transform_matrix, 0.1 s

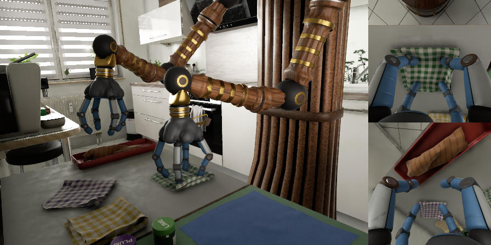R 721 -246 901, 14 0 -99, -9 100 -1, 84, tips 0 -52 179, 51 0 179, 0 52 179, -52 0 179. L 588 36 780, 0 0 -100, -70 71 0, 84, tips 0 52 179, 52 0 179, 0 -52 179, -52 0 179. Base. Camera 1007 630 1100, -58 -79 -22, -80 60 -5
right matrix: -0.987 -0.089 0.135 0.721 -0.090 0.996 -0.002 -0.246 -0.134 -0.014 -0.991 0.901; gripper: 0.084; thumb: 0.000 -0.052 0.179; index: 0.051 0.000 0.179; middle: 0.000 0.052 0.179; ring: -0.052 0.000 0.179
left matrix: -0.712 -0.702 0.004 0.588 -0.702 0.712 -0.002 0.036 -0.001 -0.005 -1.000 0.780; gripper: 0.084; thumb: 0.000 0.052 0.179; index: 0.052 0.000 0.179; middle: 0.000 -0.052 0.179; ring: -0.052 0.000 0.179
base: 0.000 0.000 0.000

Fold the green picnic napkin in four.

right index: 0.052 0.000 0.179
left matrix: -0.711 -0.703 -0.005 0.575 -0.703 0.711 0.003 0.050 0.001 0.006 -1.000 0.776; gripper: 0.083; ring: -0.053 0.001 0.179
